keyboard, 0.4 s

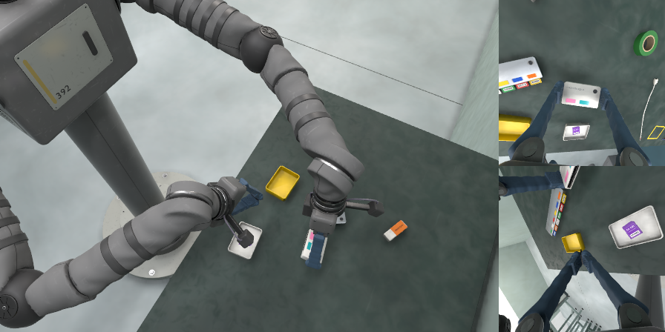R -4 802 351, 46 79 42, -55 62 -57, 1. L 140 831 243, -1 96 -27, -32 -26 -91, 75. Camera 897, -2 88 48, 100 2 0

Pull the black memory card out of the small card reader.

R> a2 f2 w3 j1 x1 L> d5 f20 w6 i5 e10 l12 x12
